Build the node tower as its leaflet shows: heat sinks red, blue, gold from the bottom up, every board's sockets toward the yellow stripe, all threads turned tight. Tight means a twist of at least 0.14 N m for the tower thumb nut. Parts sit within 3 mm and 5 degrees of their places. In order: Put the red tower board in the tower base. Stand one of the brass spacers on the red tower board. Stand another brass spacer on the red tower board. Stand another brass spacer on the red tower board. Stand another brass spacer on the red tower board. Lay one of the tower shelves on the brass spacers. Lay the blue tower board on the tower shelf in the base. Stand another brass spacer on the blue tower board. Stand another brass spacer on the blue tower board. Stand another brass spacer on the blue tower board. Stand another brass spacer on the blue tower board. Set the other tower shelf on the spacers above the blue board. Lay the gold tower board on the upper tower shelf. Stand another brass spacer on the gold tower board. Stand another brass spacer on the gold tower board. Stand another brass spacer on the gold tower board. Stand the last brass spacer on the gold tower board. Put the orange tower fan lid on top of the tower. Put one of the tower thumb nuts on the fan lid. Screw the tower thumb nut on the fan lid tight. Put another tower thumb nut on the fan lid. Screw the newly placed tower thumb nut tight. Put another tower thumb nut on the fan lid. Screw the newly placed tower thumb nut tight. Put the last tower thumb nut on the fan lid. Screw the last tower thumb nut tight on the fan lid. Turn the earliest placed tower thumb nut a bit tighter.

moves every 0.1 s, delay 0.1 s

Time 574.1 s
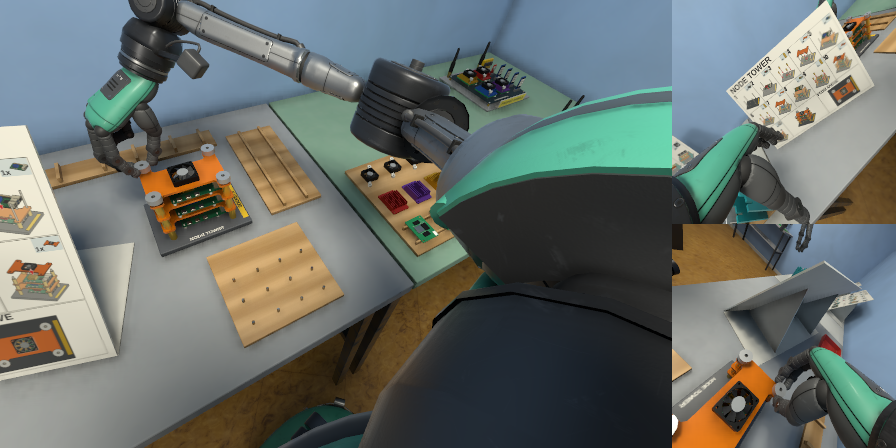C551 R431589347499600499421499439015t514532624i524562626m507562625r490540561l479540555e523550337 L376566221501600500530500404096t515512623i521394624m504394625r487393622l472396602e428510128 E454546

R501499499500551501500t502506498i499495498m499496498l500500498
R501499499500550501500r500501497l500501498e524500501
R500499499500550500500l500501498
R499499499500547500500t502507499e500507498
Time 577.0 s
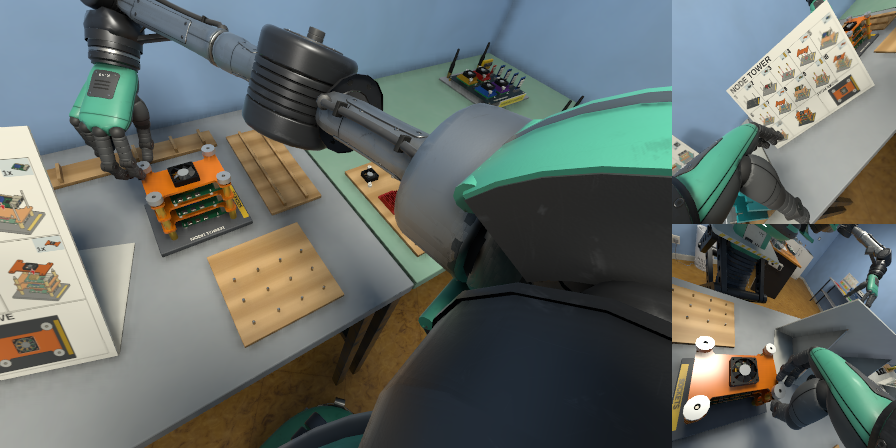C551 R430589347500600497492497400027t515526624i524568625m506568625r490541565l479540558e495540325 L376566221500600500530500405096t515512623i521394624m504394625r487393622l472396602e428510128 E454546

hold
Ri500499500
Rt500504500i500495500m501496500
hold
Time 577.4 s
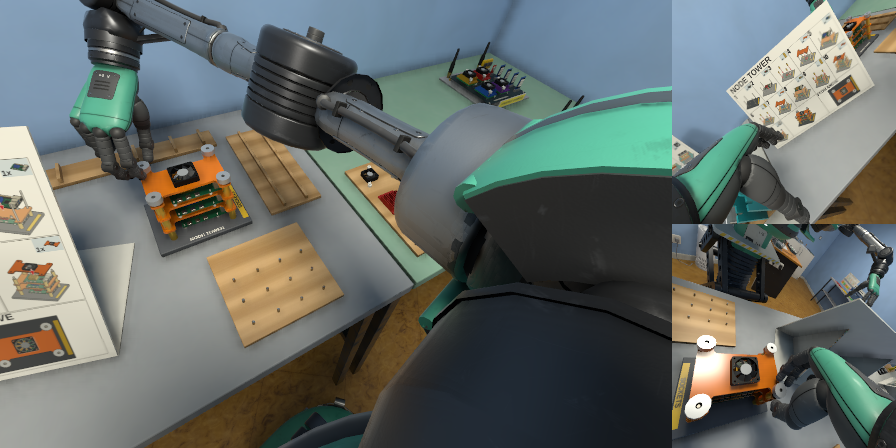C551 R430589347500600497492497400027t515526624i524568625m506568625r490540566l478539559e494540325 L376566221500600500530500404096t515512623i521394624m504394625r487393622l472396602e428510128 E454546

Ri500495500m500496501
R500500500500501500500i500499500m500499501
R500500500500509500500t500503499i500498499m500499499r500500499
R501500501500523500500t500507498i499496498m500498498r500500497l501501498e538516522
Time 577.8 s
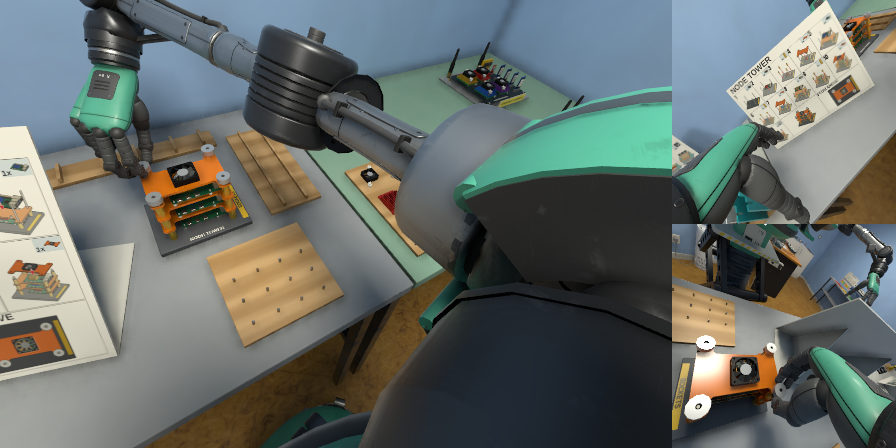C551 R430589347500600498490498401019t515530624i524563626m506564626r490540566l478539559e495540325 L376566221500600500530500404096t515512623i521394624m504394625r487393622l472396602e428510128 E454546

R502500501500535500500t501509497i499494498m500497498
R502499500500544500500t501507498r500500497l501501497
R502499500500550500500i499493498m500497499r500500497
R501499499501552500500t502506499r500500497l500500498e559512513
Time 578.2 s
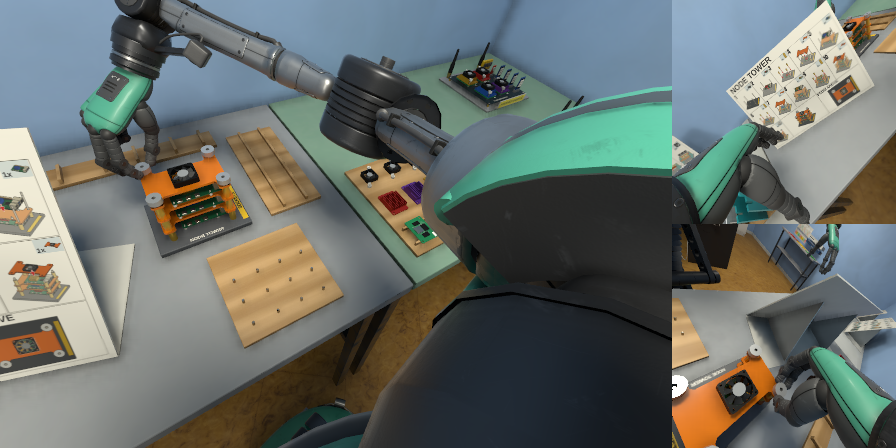C551 R430590347500600498440499420015t514533623i524563625m506562624r490540563l479540557e514549334 L376566221500600500530500404096t515512623i521394624m504394625r487393622l472396602e427510128 E454546

R501499499501552501500r500500497l500500498
R501499499500551501500r500500497l500500498
R500499499500550501500t503507498l500501498
R500499499500550501500m499497499r500501497l500501498
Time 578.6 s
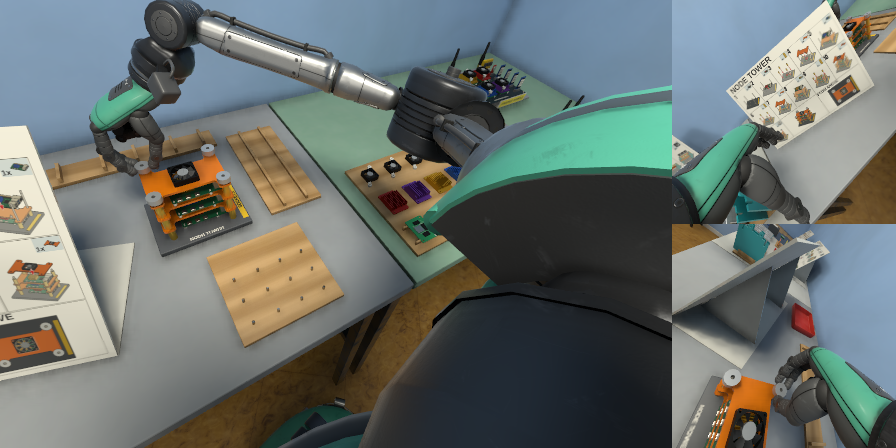C551 R431590346499600499402499483014t514533623i524562625m507562624r490540559l479540554e535551338 L376566221501600500530500404096t515512623i521394624m504394625r487393622l472396602e428510128 E454546

R499499499500548501500l500501498
R499499499501545501500
R499499499501537500500t503508498r499501499l500501498
R499499500501521500500e491499500
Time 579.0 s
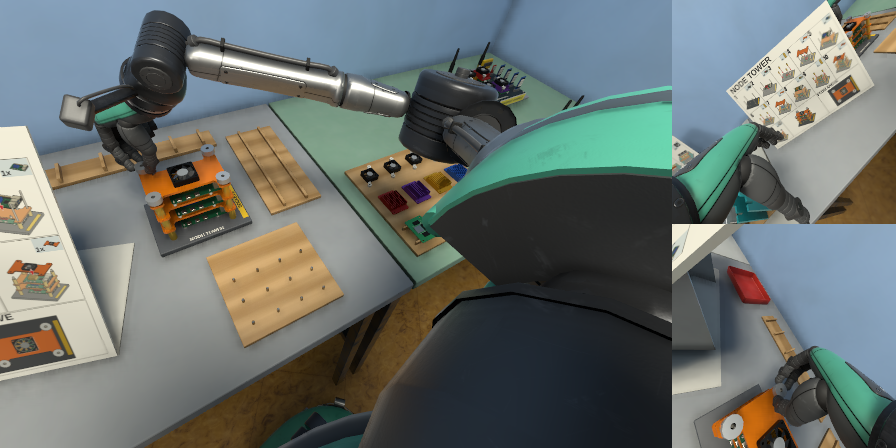C551 R431590346498600500412499548014t515533623i524562625m506561624r490541557l478541552e539551338 L376566221500600500530500404096t515512623i521394624m504394625r487393622l472396602e428510128 E454546

hold
Rr500502499
R499499500t503506499i499495499m501499500
Rt502505499r500501500
Ri499496499l500500501
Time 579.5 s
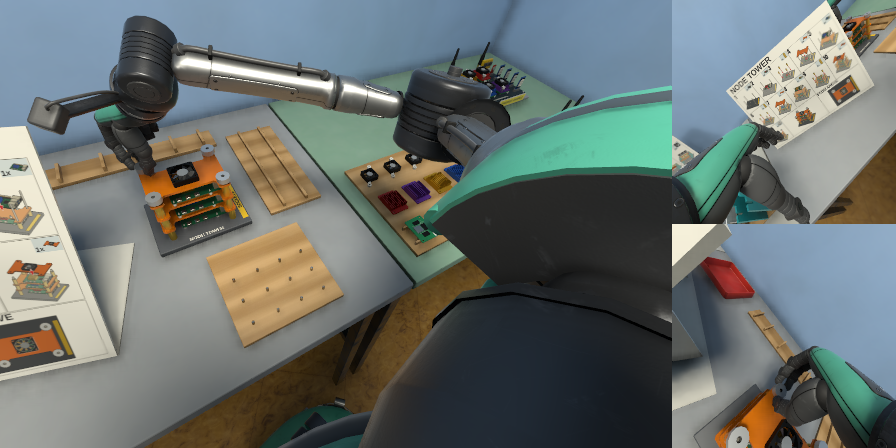C551 R431590346499600501418499557015t515532624i524561625m506561624r490543556l478542550e536551338 L376566221500600500530500404096t515512623i521394624m504394625r487393622l472396602e428510128 E454546

hold
Rt503507498
Rt503508498i499496499
Rt503509498i499495499l501500500
Rm500498499
Rt503510497i499494498m500497499
hold
Rt503508498m500498500
Ri499495499
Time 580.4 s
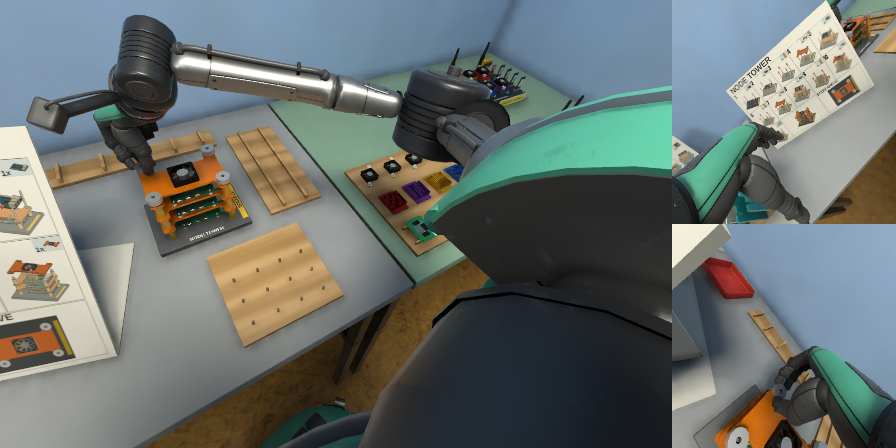C551 R431590346499600501418499557014t515532624i524561625m506561624r490543556l478542551e536551338 L376566221500600500530500404096t515512623i521394624m504394625r487393622l472396602e428510128 E454546

hold
Rt503508498
Rt503507498i499496498m500499499
R500499500500493500500t502503499i499498499
R500497500500478500500t500501500i500499500m500500501
R501496500499464500500t500499500i500501500m500501500
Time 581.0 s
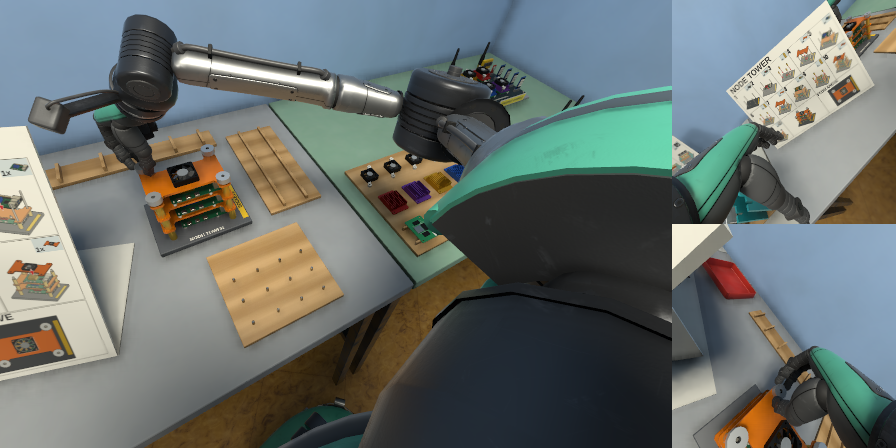C551 R431590346499600501416499554015t515531624i524561625m506561624r490543556l478542551e537551338 L376566221500600500530500404096t515512623i521394624m504394625r487393622l472396602e428510128 E454546

R501495500499456500500t499499500i500501500m500502500
R501496501500452500500t499498500i500503500m500502499
R501498501500450500500t499497500i500503500m500502500
R500500501499449501500t500496500i500505500m500504500r500500503l500500502
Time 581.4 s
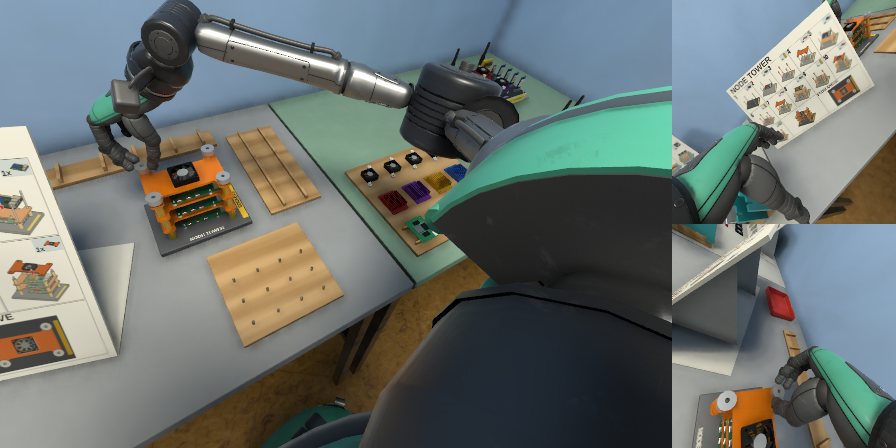C551 R431588346499600500400499497018t515530624i524563625m506563625r490543556l478542551e538550339 L376566221500600500530500404096t515512623i521394624m504394625r487393622l472396602e428510128 E454546

R499502501499448501500m500504501r500498506l501498505
R499503501500450501500r500499504l501497504
R500503500500455500500r500497504l501498504
R500502499500465500500r500498504l500500503
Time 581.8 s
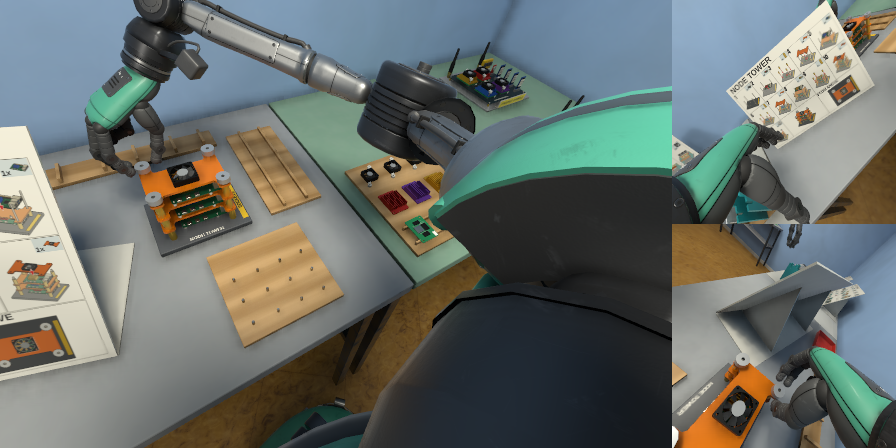C551 R431589347499600498428498430027t515526624i524568626m507567625r490542561l479540555e523550337 L376566221500600500530500404096t515512623i521394624m504394625r487393622l472396602e428510128 E454546

R500501499500482500500l500500503
hold
Rr500501501
Rr500501501l500500501
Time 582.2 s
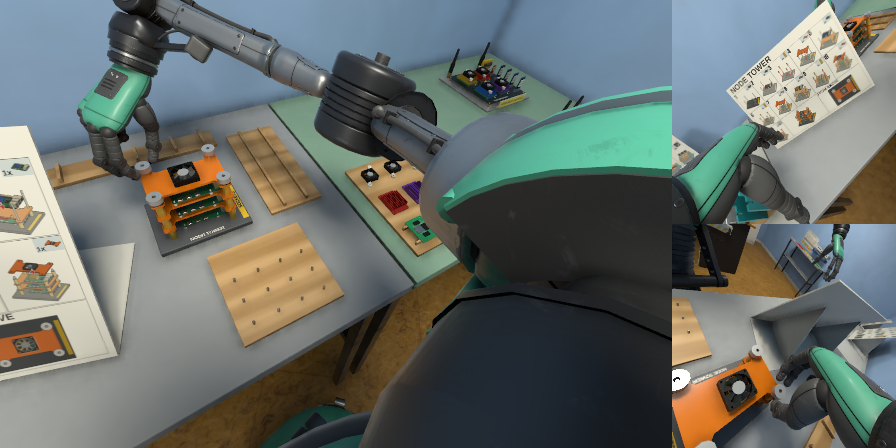C551 R431589347499600497454497411027t515526624i524568626m507568625r490540565l479539559e512548334 L376566221500600500530500405096t515512623i521394624m504394625r487393622l472396602e428510128 E454546

hold
Rt500501500i500498500m500498500
R500501500t500504500i500495500m500495500
Ri500495500m500495500
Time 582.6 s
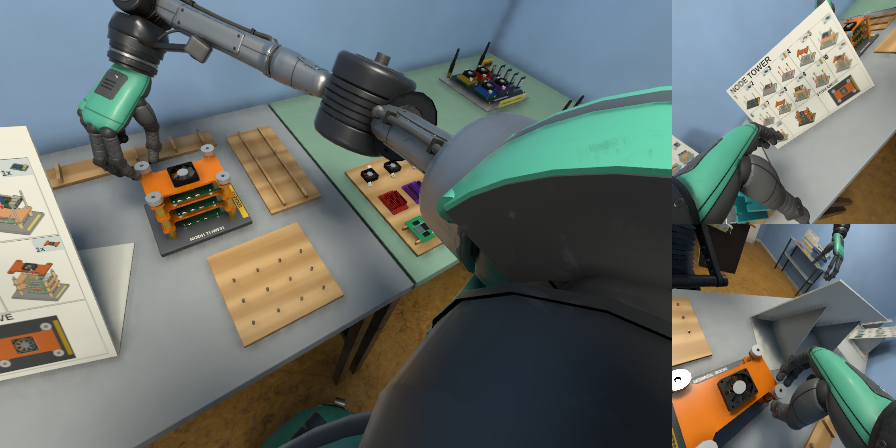C551 R431589347499600498453497412027t515526624i524568626m507567625r490540566l478539559e512548334 L376566221500600500530500405096t515512623i521394624m504394625r487393622l472396602e428510128 E454546

R500501500t500504500i500495500m500495500
R500501500500501500500t500504500
R500501500500513500500t500499500m500499499e517502505
R501500500500528500500t500505499i499496499m500497499r500500499l501500499
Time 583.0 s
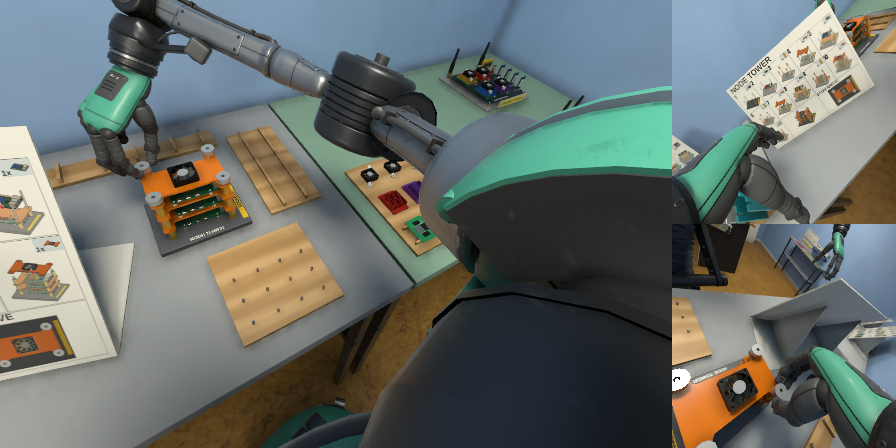C551 R430590347499600498453497412017t515530624i524562626m507562626r490540566l478540560e512548334 L376566221500600500530500404096t515512623i521394624m504394625r487393622l472396602e428510128 E454546

R502500500501540500500t501511497i499494498m499494498r500500497l501500497
R502500500501547500500t502513496i499493497m499493497
R501499500500550500500i499492498m500492497r500500497
R500499499500550501500t502510497m500493497r500500497l500500498
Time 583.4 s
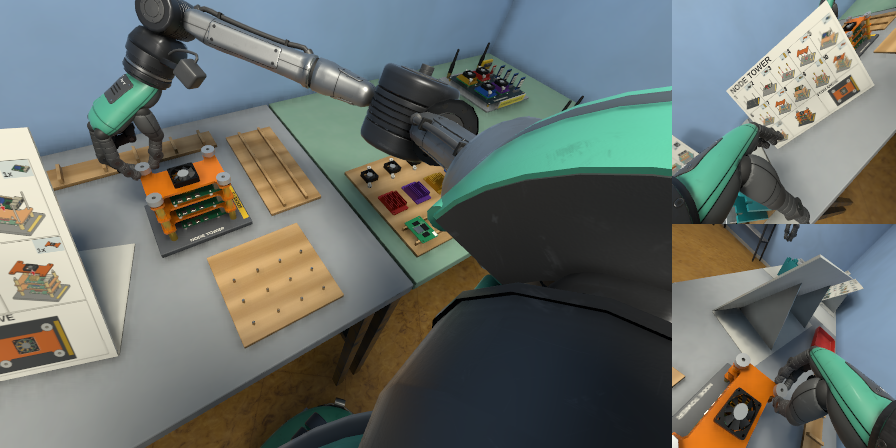C551 R431590346499600499415499448014t514532624i524562625m506561625r490540563l479540557e529551338 L376566221501600500530500404096t515512623i521394624m504394625r487393622l472396602e428510128 E454546

R500499499500549501500l500500498
R500499498500549501500t502509498i498493498r500500497l500501498e513495502
R499499498501547500500t504508498i498494498m500494498r500501497l501501498
R499499499501543500500i499495498m500495498l500501498
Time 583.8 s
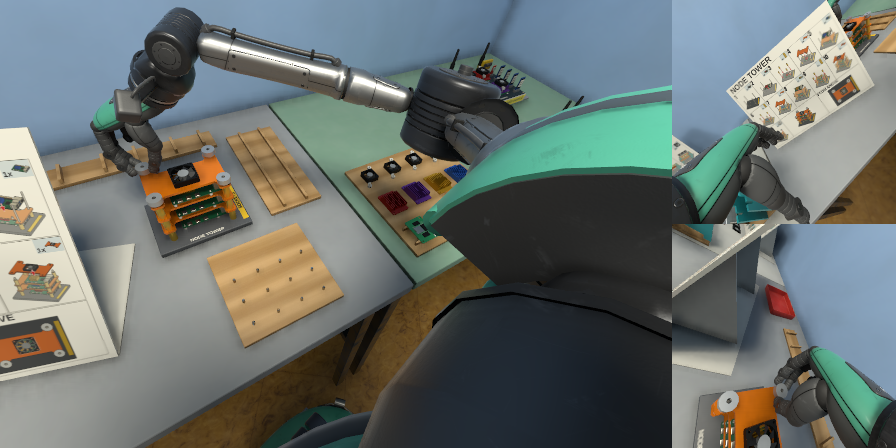C551 R431590346499600499401499517014t512532624i524560626m506561625r490540560l479540555e539550339 L376566221501600500530500404096t515512623i521394624m504394625r487393622l472396602e428510128 E454546

R499499499501531501500t506507498i499496498r500501497l500501498
Rt506507499i499497499l500501498
R500499500500504500500t506507499i499498500r500501499
Rt503508498i499497499m499493497r500502499
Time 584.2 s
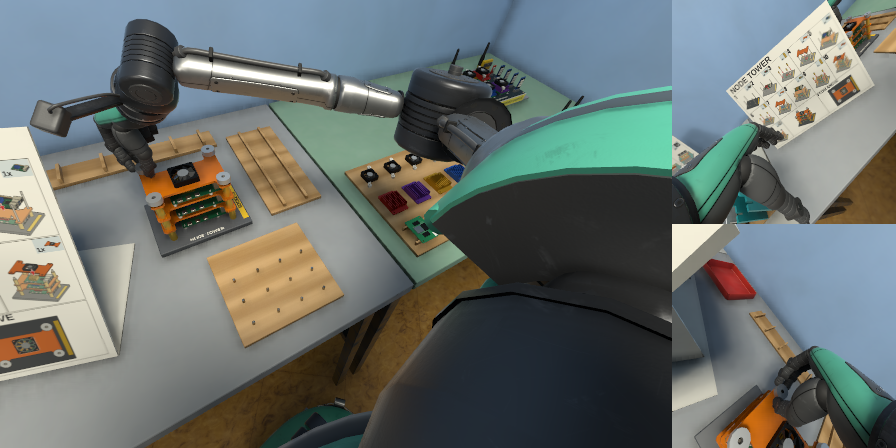C551 R430590346498600501418498557014t515531624i524559625m507562625r490541557l478541552e537551338 L376566221501600500530500404096t515512623i521394624m504394625r487393622l472396602e428510128 E454546

R500499500t502508498r500501500
Rt501504499i500499499m500497499
R501498501500499500500t499500500i500501500m501500500r500499500
R501497501500491500500t500499500m500501500
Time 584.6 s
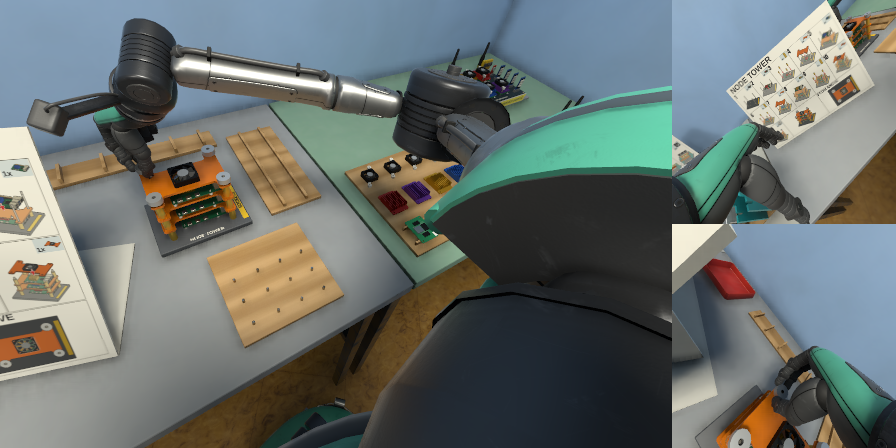C551 R430590346498600500418499557015t516531624i523560625m506562626r490542557l479542551e536551338 L376566221500600500530500404096t515512623i521394624m504394625r487393622l472396602e428510128 E454546

R501496501500478500500t500498500i500502500m500502500
R501495501500466500500t500498500i500502500m500502500
R501495501500459500500t500497500i500504500m500504500
R501497501500456500500t500495500i500507500m500505500r500499502l500500502
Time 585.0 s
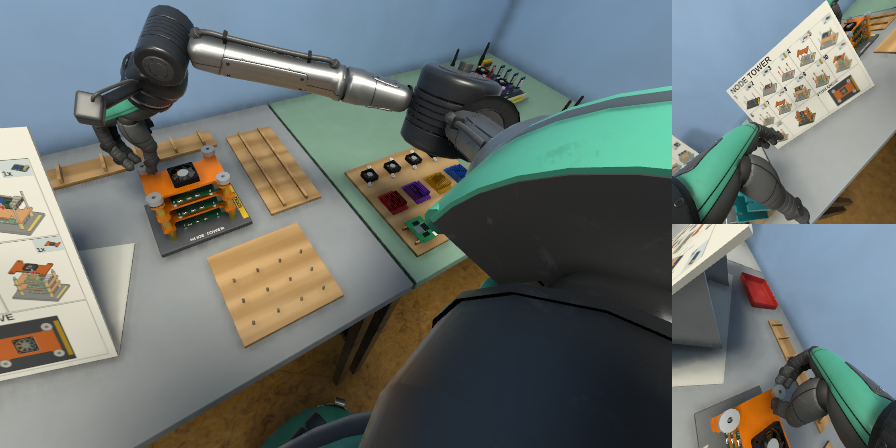C551 R431589346499600500403499524020t516529624i524563625m507564626r490542557l479542551e539550339 L376566221500600500530500405096t515512623i521394624m504394625r487393622l472396602e428510128 E454546

R500498501500455500500t500497500r500499506l500499503
R500500501499454501500
R500502501499454501500l501498505
R500503501500457501500r500500502l500499504
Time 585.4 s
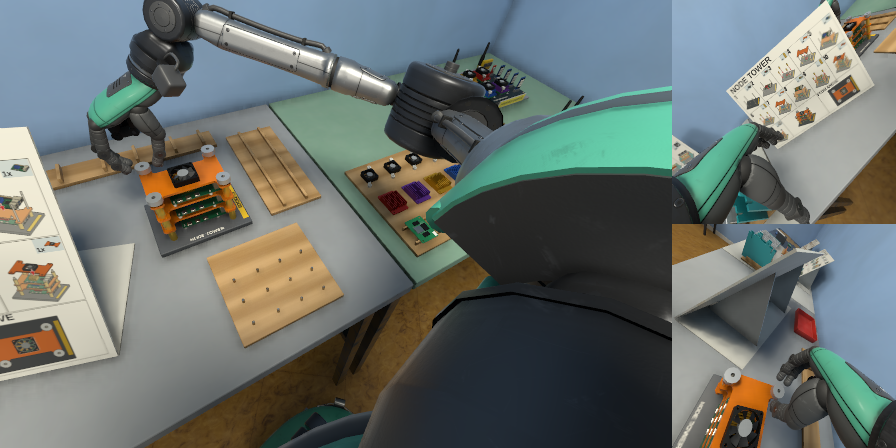C551 R431588347499600499409498460029t515525624i524569625m507569626r491540562l478541554e534550339 L376566221500600500530500405096t515512623i521394624m504394625r487393622l472396602e428510128 E454546

R499503500500462500500r500500502
R499503499500474500500l500500502
R500501499500488500500r499500502
hold
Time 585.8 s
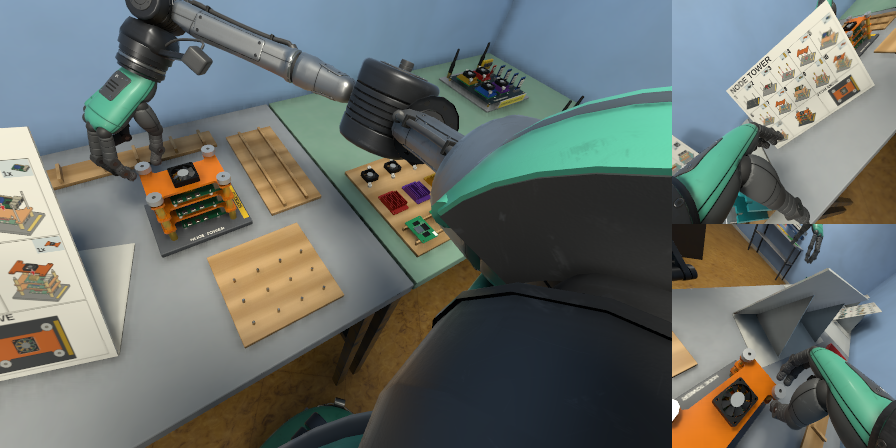C551 R431590347499600498437497423029t515525624i524569625m507569626r491541564l478540559e520550336 L376566221500600500530500404096t515512623i521394624m504394625r487393622l472396602e428510128 E454546

Rr500500502l500499501
Rr500500501
hold
Rt500503500i500498500m500495499
R500501500t500509500i500492500m500494499
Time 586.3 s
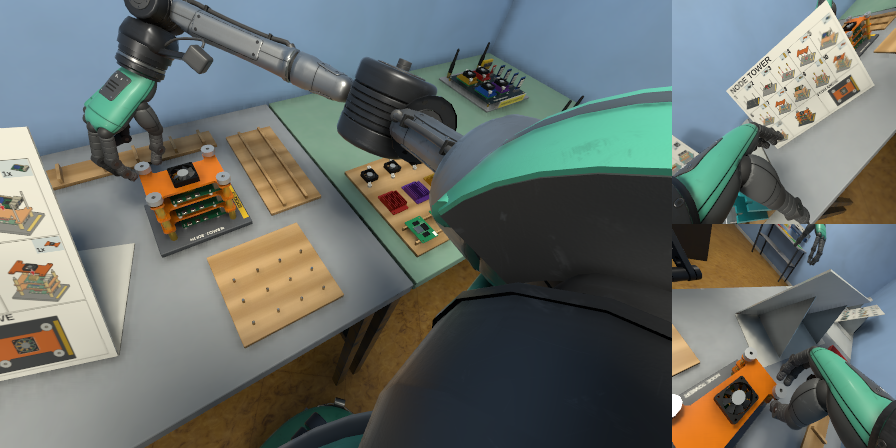C551 R431590347499600498437498422029t515525624i524569625m507569626r490540566l478539560e519549336 L376566221500600500530500405096t515512623i521394624m504394625r487393622l472396602e428510128 E454546

Rt500510500i500490500m500494500
R500501500500501500500t500504500i500496500m500495500
R500501500t499500500i500498500m499500500e502497501
R500502500t501513496i499495498m499494497r500500499l501501498
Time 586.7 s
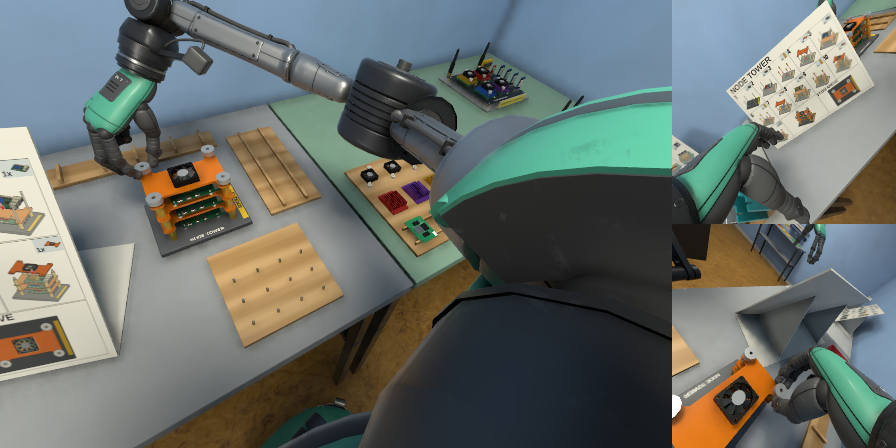C551 R430590347499600498436498423016t515531625i524562625m507562626r490540566l478539560e519550336 L376566221500600500530500404096t515512623i521394624m504394625r487393622l472396602e428510128 E454546

R500502500500503500500t502524491i498489496m499490495r500500497
R500502500500512500500t502521493i498491497m500492497l501500497
R500501499500522500500t502520492m500493497r500500497l501500497
R500501499500530500500t503522491i498490496m500492496r500500497
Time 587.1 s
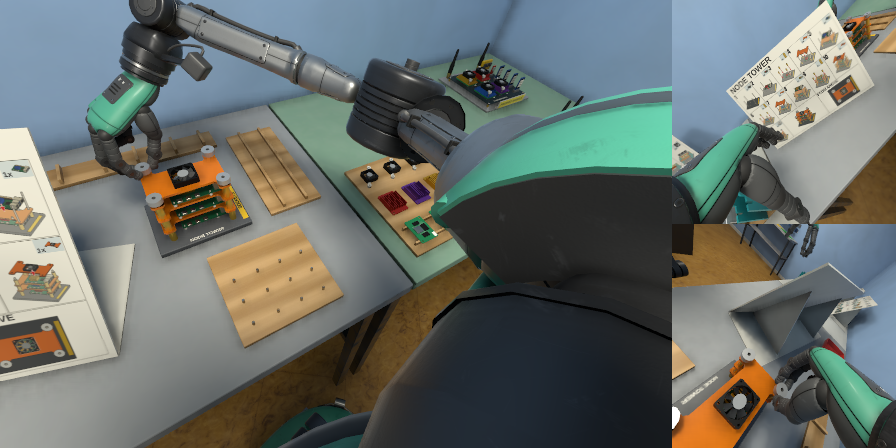C551 R430591347499600498428498431013t514533624i524561625m506561624r490540563l479539557e522550337 L376566221500600500530500405096t515512623i521394624m504394625r487393622l472396602e428510128 E454546

R500501499500535500500t504524490i498489496m500490496r500500497l500500498
R499500499501538500500t506524490r500500497l500500498
R499500498501538500500i498489496m499489495l500500498e525495504
R499500498500537501500t508524490r500501497l500501498
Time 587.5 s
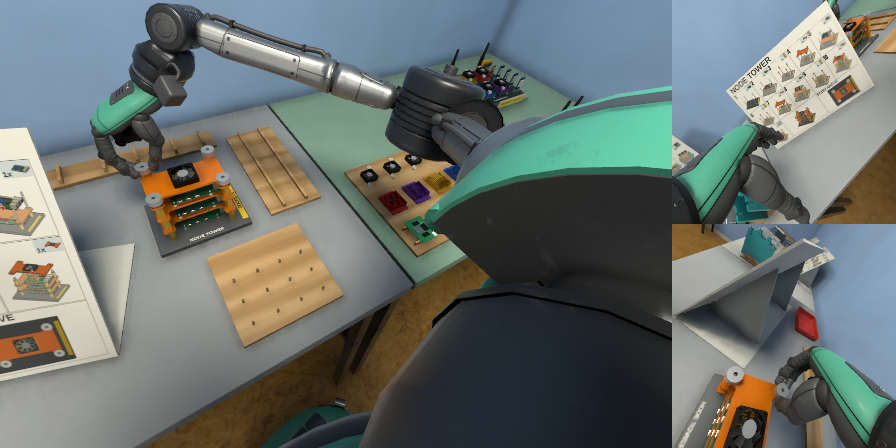C551 R431591346499600499403499475012t512534623i524560624m506562625r490540560l479539554e534551338 L376566221500600500530500404096t515512623i521394624m504394625r487393622l472396602e427510128 E454546

R498500498500537501500t509524491i498490497l500501498
R498500499500537500500
R498500499500537500500t514521493i498493498m500490496r500501498l500501498
R497500500500534500500t517520493
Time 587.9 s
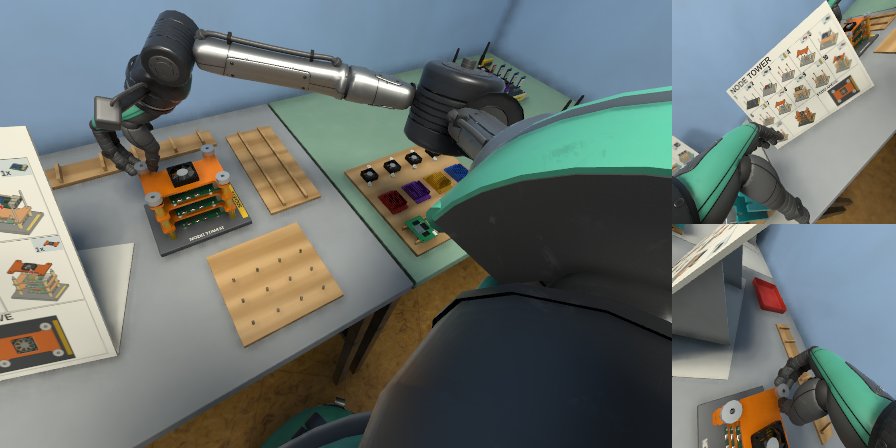C551 R430590345498600500404498528010t506535623i524559625m505562624r490541557l478541552e540549339 L376566221500600500530500404096t515512623i521394624m504394625r487393622l472396602e428510128 E454546

R497500498500528500500t517517495i498494498m500492497r500501499l500501499
R497499497500516500500t518516495i498492497m500496498r499502499
Rt518515495i498492497
R498500497
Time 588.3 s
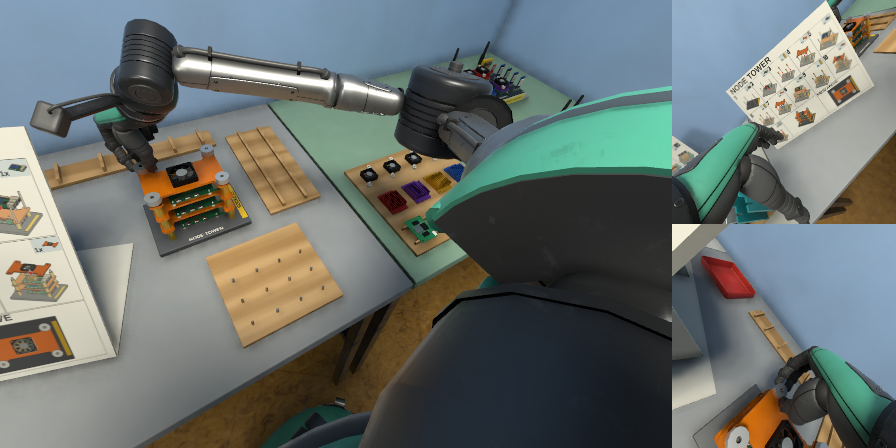C551 R430590346498600501418498557009t506535623i524560625m505559624r490543556l478542551e536550339 L376566221500600500530500404096t515512623i521394624m504394625r487393622l472396602e428510128 E454546

Rt517515496
Rt512510498i498494498m500497499
R498498498t504503500i499498500m500499500
R499496499499496500500t500499500i500501500m500501500
R500494499499482500500t500499500i500501500m500501500e507493502
R500493499500467500500t501499500i500502500m500502500e510491502
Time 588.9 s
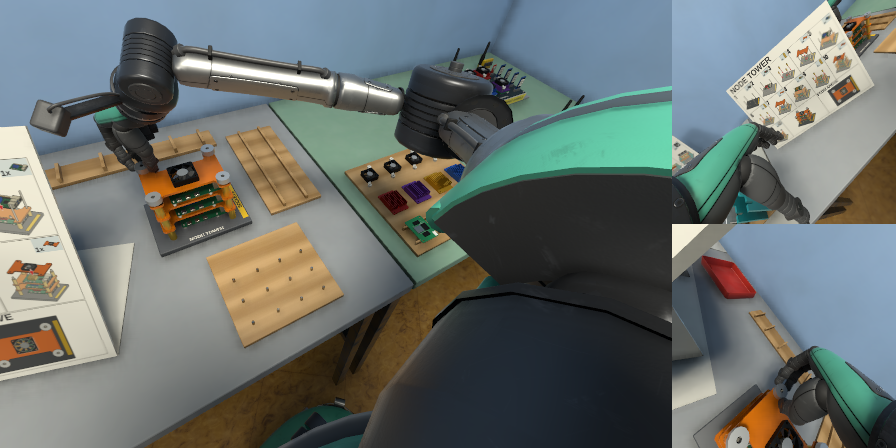C551 R430590346499600501417498556011t505534623i524560625m505560624r490543556l478542551e537550339 L376566221500600500530500404096t515512623i521394624m504394625r487393622l472396602e428510128 E454546

R501495500500458500500t501499500i500503500m500502500e506490502
R501498501500454500500t503493500i500506500m500506500r500499502l500499501
R501502502499455500500t506493501i500506500m500507501r500498504l500499504
R500505502499459500500t507494501m501504501r501497505l501497504
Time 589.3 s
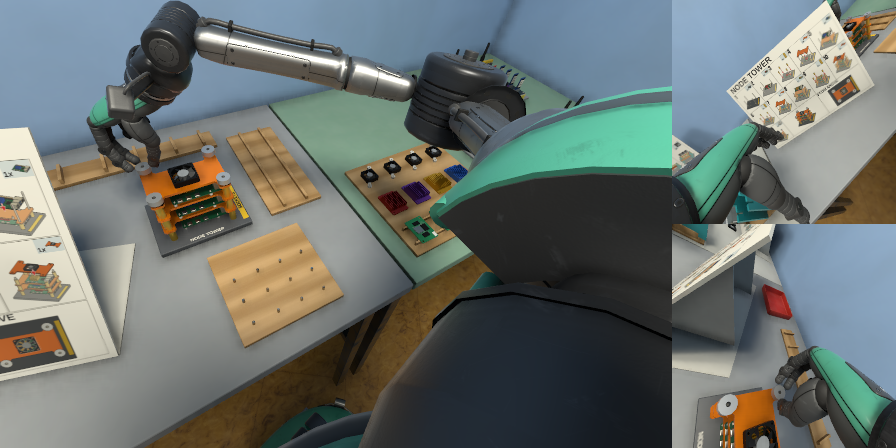C551 R430589346499600500400499502018t506531623i524564625m505564624r490543556l478542551e539547340 L376566221500600500530500405096t515512623i521394624m504394625r487393622l472396602e427510128 E454546

R499504501499472501500m501502500r500499506l501499505
R500501500500488501500t503499500
Rt502500500r500500504l500500503
hold
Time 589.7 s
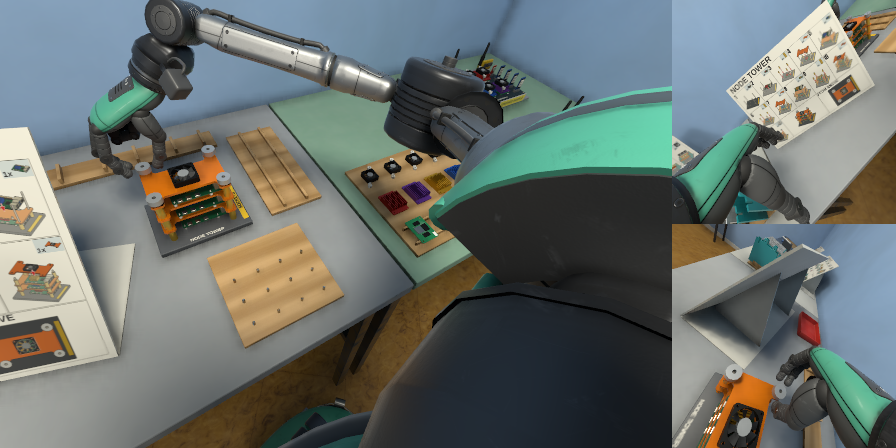C551 R430590346498600498408497462028t513525624i524568625m506568625r490541563l478540557e534549339 L376566221501600500530500404096t515512623i521394624m504394625r487393622l472396602e428510128 E454546

Rr500500502l500500502
hold
Rr500500501l501500501
hold
R501500500
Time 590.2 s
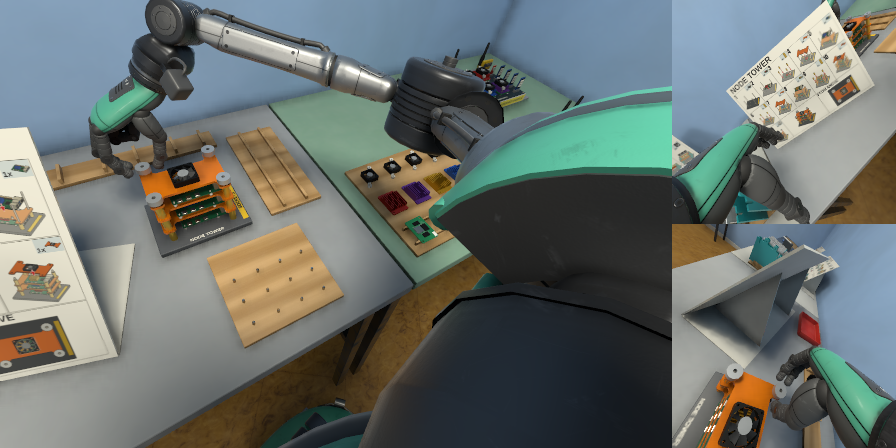C551 R431590346498600499408498462028t514525624i524568625m506569625r490540566l479539559e534549339 L376566221500600500530500405096t515512623i521394624m504394625r487393622l472396602e428510128 E454546

hold
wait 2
R500500500t501503500i500495500m500497500
R499501500t501509500i500490500m500491500
R499501499500501500500t501503500i500498500m500499500
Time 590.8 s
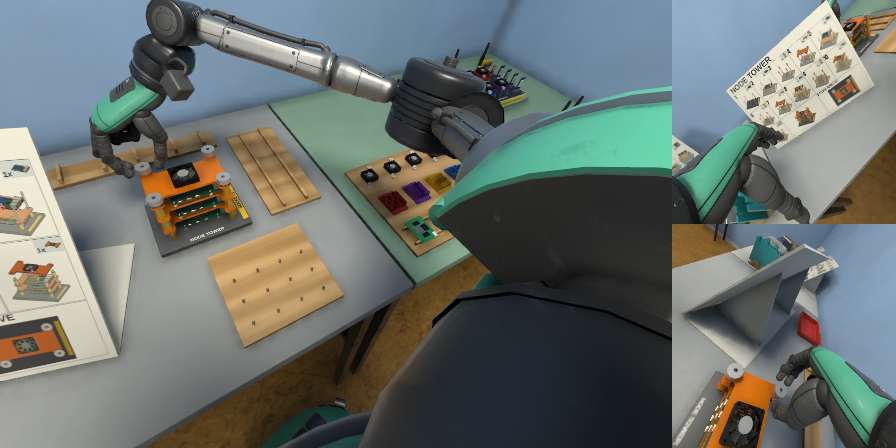C551 R431590347498600499408498462027t515526624i524567625m506568625r490540566l479539559e534549339 L376566221500600500530500404096t515512623i521394624m504394625r487393622l472396602e428510128 E454546

R500501500t501514496i499494498m500494498r500500498l500500498
R501501500t502525491i498489496m499490496r500500497
R500501500500502500500t502520493i498491497m499491497l501500497
R499500499500512500500t501517494i498491497r500500497
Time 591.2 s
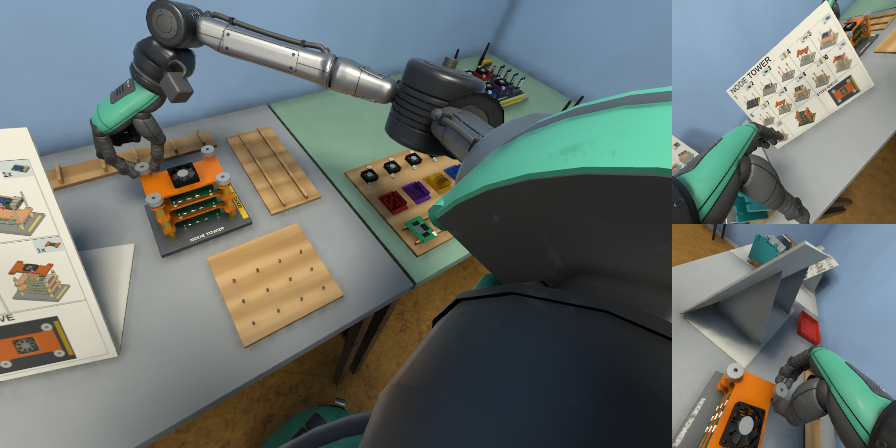C551 R431591347498600499407498463014t516533623i524562625m506562624r490540564l479539558e534549339 L376566221500600500530500404096t515512623i521394624m504394625r487393622l472396602e428510128 E454546

R499500498500522500500t502520492i498489496m500493497r500500497l501501498
R499501497500531500500t503524491i498487496m500492497l500500498
R499500497500537500500t505527489i498487495m500490496r500500497l500500498
R498500497500539500500t508530487i498486495m500488495l500500498e505495502
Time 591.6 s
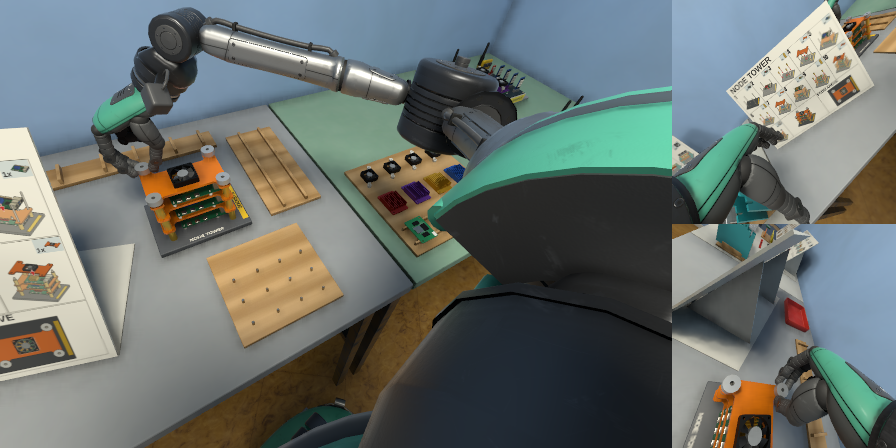C551 R431591346498600499400498491012t512534623i523560624m505561624r490540561l479540555e538548339 L376566221500600500530500405096t515512623i521394624m504394625r487393622l472396602e427510128 E454546

R497500498500538500500t511528488i498488495m500488494r500501497l500501498
R497500499500535500500t515526489i498491496l500501498
R497500499500531500500t518524490i497493497m499488494r500501498l500501498
R498500499500519500500t519523491i498494497m499489495
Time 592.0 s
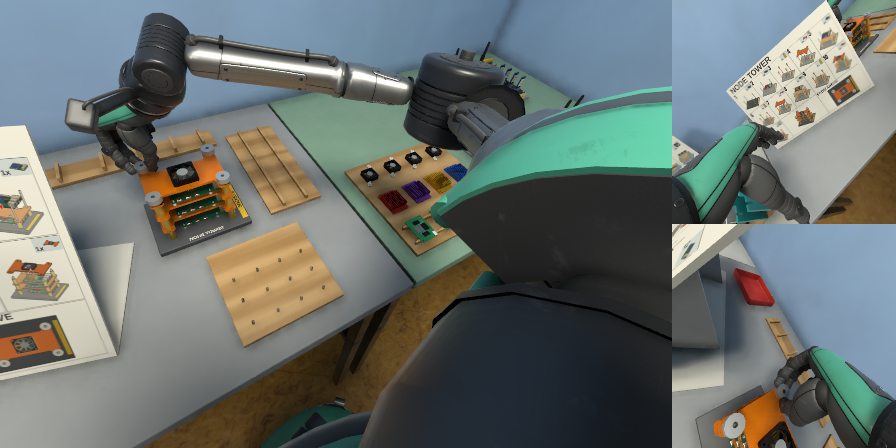C551 R430590345499600500410499543010t505535622i524557624m506562624r490541558l479540553e538547340 L376566221500600500530500404096t515512623i521394624m504394625r487393622l472396602e428510128 E454546

Rt519522492m499490496r499501499l500501499
Rt519520492i498491497m500493497
Rt519520492r499501499
R497499497t513516495i498493498m500495498
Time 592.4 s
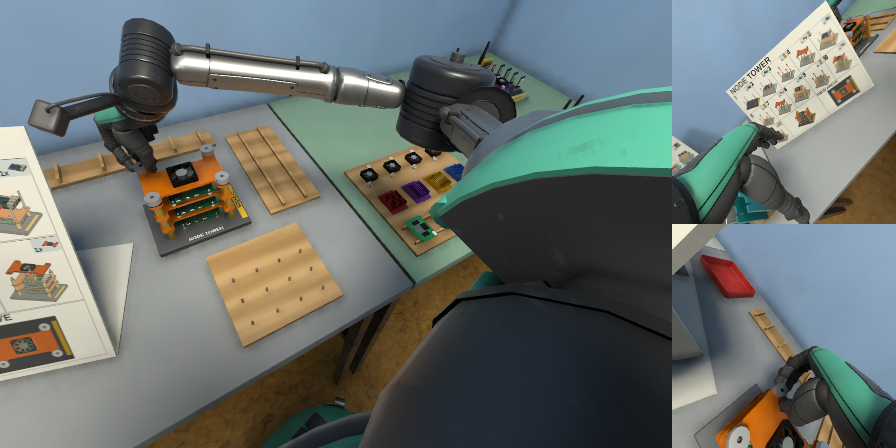C551 R430591346499600500418499557009t507536622i524559624m505559623r490542556l478542551e536548339 L376566221500600500530500404096t515512623i521394624m504394625r487393622l472396602e428510128 E454546

R497498497t505505499i499498499m500498499
R498497498t500499500i500501500m500501500r500499500
R499496499t500499500m500501500
R499494499t501499500i500502500m500502500
R500492499t501499500i500503500m500502500
R500492499t503494500i500506500m500506500r500500502l500499501
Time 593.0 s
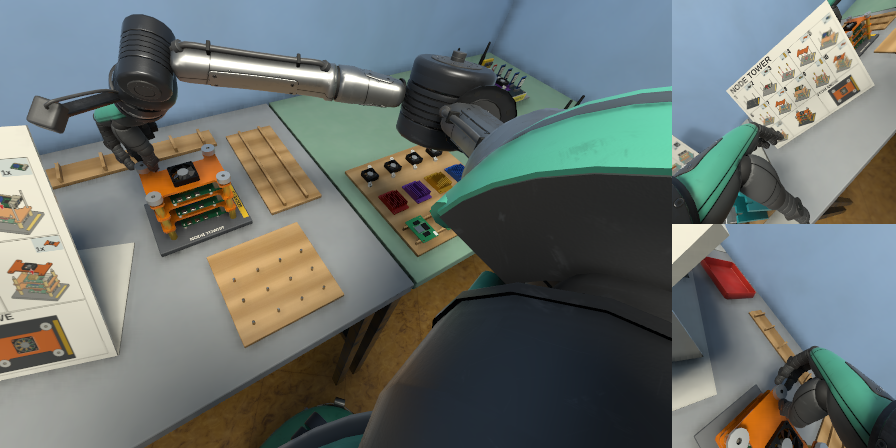C551 R430589346499600500418499557014t505532622i524561624m505562624r490541556l478542551e537547339 L376566221501600500530500404096t515512623i521394624m504394625r487393622l472396602e428510128 E454546

R500493500t507492501i500506501m500507501r500499504l501498503
R500492500t507493502i500505501m501505501l501497504
R500491500t506496501m501503501r500499506l501499505
R500491500t503499501i499502500
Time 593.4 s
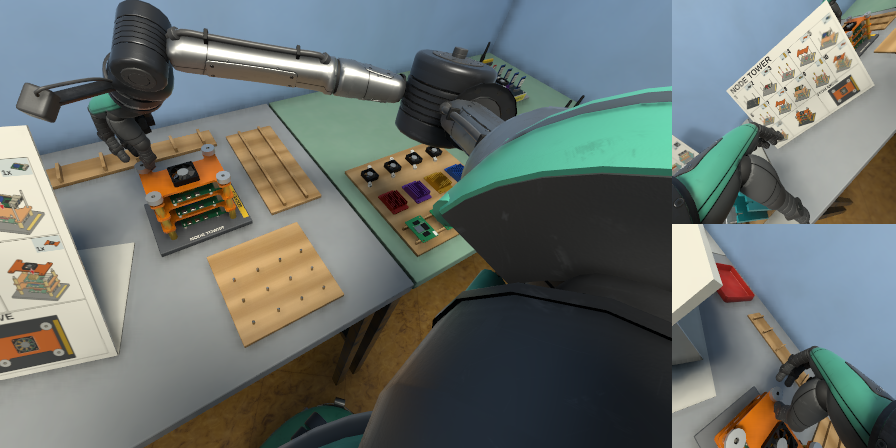C551 R430586346499600500418499557028t511525623i524567625m505568624r490540560l479539554e536546340 L376566221500600500530500404096t515512623i521394624m504394625r487393622l472396602e428510128 E454546

R500491500t502500500r500500504l500500502
R500491500l500500502
R500494500t501500500r500500502
Rl500500502
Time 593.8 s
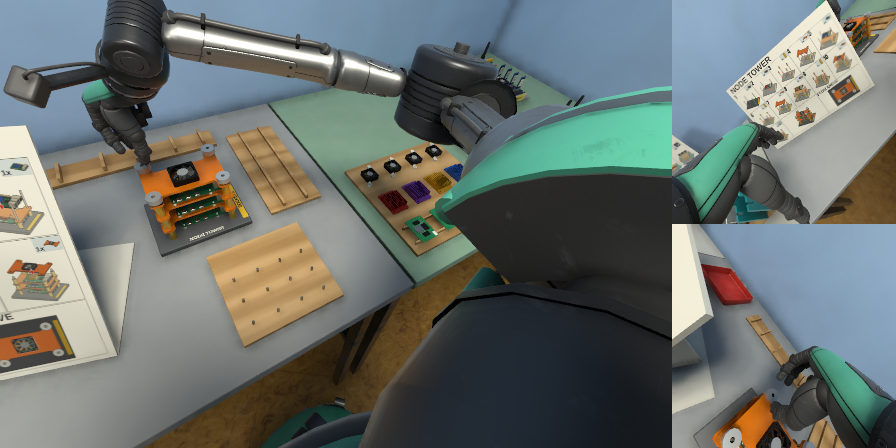C551 R430582346499600500418499557030t514524624i523569625m506569625r490540565l478539558e536545340 L376566221500600500530500404096t515512623i521394624m504394625r487393622l472396602e428510128 E454546

hold
hold
R500500500500498500500
R500500500500496500500
R501500500500492500500
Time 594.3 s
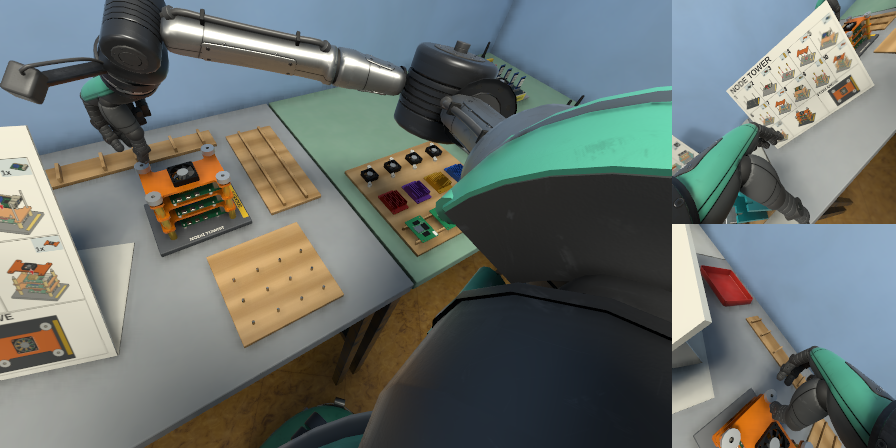C551 R430582346499600500417499556030t515524624i523569625m506569625r490540566l478539559e536545340 L376566221500600500530500404096t515512623i521394624m504394625r487393622l472396602e428510128 E454546

R501500500500488500500
R501500500500484500500e507496501
R500500501500482501500
R500500501500482501500
